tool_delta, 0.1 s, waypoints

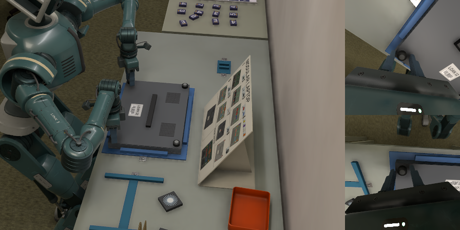R -188 1172 1286, 0 100 0, -18 0 98, 38. L -151 1173 1626, 0 100 0, 35 0 -94, 38. Base. Camera 1220, 1 64 77, 100 -2 0

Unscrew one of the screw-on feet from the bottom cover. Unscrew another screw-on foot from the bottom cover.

R500500501500500560500 L500500499501500560500 B499500500
